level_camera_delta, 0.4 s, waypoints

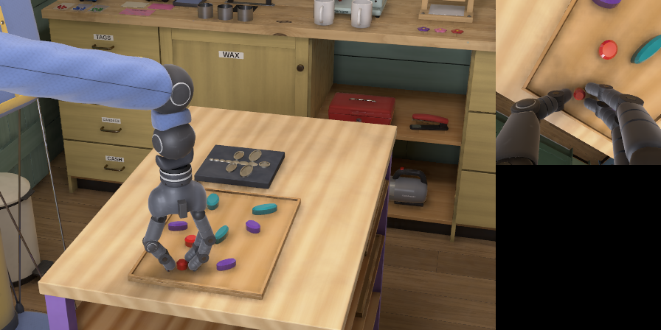R -142 899 1370, 0 100 1, 95 0 31, 22, tips 0 -23 177, 15 22 178, -15 22 178. Base. Camera 930, 0 45 89, 100 1 0

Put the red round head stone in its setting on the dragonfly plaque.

R500502500500500500490t500504500i500495500m500495500 B500500500
